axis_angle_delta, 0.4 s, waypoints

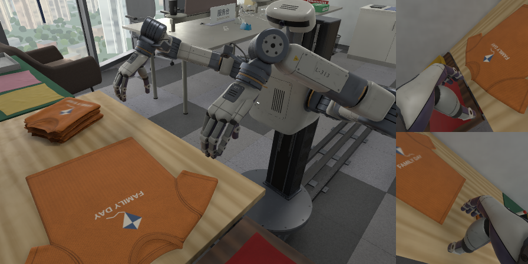R 595 -241 972, 0 0 -100, 100 0 0, 81, tips 15 1 125, 21 96 126, 4 97 125, -12 96 122, -28 97 106. L 613 215 1026, 0 0 -100, -100 0 0, 77, tips 15 -3 126, 21 -93 127, 4 -98 126, -12 -97 122, -28 -97 106. Base. Camera 981 579 1387, -53 -65 -55, -77 63 0

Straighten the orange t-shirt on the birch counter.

right position: 4.4 0.8 -3.6; rotation: 0.13 -0.93 -0.36 0.2; gripper: 7.0; thumb: 0.0 0.5 0.0; index: 0.0 -0.4 0.0; middle: 0.0 -0.8 0.0; ring: 0.0 -0.7 0.0; little: 0.1 -0.6 0.3
left position: 3.9 -0.2 -5.5; rotation: -0.19 -0.40 -0.90 0.3; gripper: 7.5; thumb: 0.0 0.0 -0.1; index: 0.0 0.1 -0.1; middle: 0.0 0.7 0.0; ring: 0.0 0.8 0.0; little: 0.1 0.7 0.2
